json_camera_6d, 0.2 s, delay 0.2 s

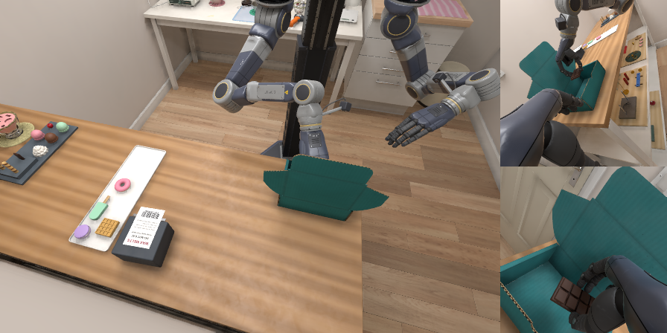R 200 17 724, 8 67 74, 8 74 -67, 37, tips 14 19 125, 23 71 125, 6 71 125, -10 41 60, -22 40 55. L 498 -94 775, -24 64 73, 91 -11 40, 96, tips 15 12 123, 21 -106 124, 4 -106 125, -13 -107 122, -28 -104 102. Base. Camera 712, -1 -59 -81
{"right": {"position": [0.200, 0.017, 0.724], "rotation": [0.994, -0.111, -0.002, 0.081, 0.736, -0.672], "gripper": 0.037, "thumb": [0.014, 0.019, 0.125], "index": [0.023, 0.071, 0.125], "middle": [0.006, 0.071, 0.125], "ring": [-0.010, 0.041, 0.060], "little": [-0.022, 0.040, 0.055]}, "left": {"position": [0.498, -0.094, 0.775], "rotation": [-0.337, -0.758, 0.559, 0.909, -0.108, 0.402], "gripper": 0.096, "thumb": [0.015, 0.012, 0.123], "index": [0.021, -0.106, 0.124], "middle": [0.004, -0.106, 0.125], "ring": [-0.013, -0.107, 0.122], "little": [-0.028, -0.104, 0.102]}, "base": [0.000, 0.000, 0.000]}

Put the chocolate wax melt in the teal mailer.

{"right": {"position": [0.251, 0.034, 0.716], "rotation": [0.994, -0.108, 0.002, 0.082, 0.743, -0.664], "gripper": 0.022, "thumb": [0.014, 0.025, 0.123], "index": [0.024, 0.068, 0.125], "middle": [0.006, 0.069, 0.124], "ring": [-0.010, 0.041, 0.060], "little": [-0.021, 0.040, 0.055]}, "left": {"position": [0.499, -0.094, 0.775], "rotation": [-0.337, -0.758, 0.559, 0.909, -0.108, 0.402], "gripper": 0.096, "thumb": [0.015, 0.012, 0.123], "index": [0.021, -0.106, 0.124], "middle": [0.004, -0.106, 0.125], "ring": [-0.013, -0.107, 0.122], "little": [-0.028, -0.104, 0.102]}, "base": [0.000, 0.000, 0.000]}
